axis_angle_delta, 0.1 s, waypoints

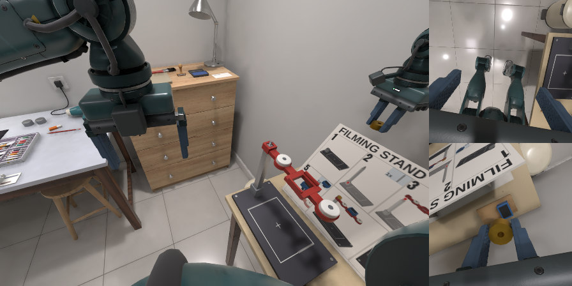R 407 -580 1063, 0 0 -100, 100 -5 0, 31. L 350 45 1126, 0 0 -100, 0 -100 0, 110. Base. Camera 113 -19 1337, 75 -17 -64, -22 -97 0

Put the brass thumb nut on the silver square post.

right position: 0.9 2.2 1.4; rotation: 0.07 -0.02 1.00 6.6; gripper: 0.0
left position: 0.0 0.0 0.0
base: 0.0 0.0 0.0
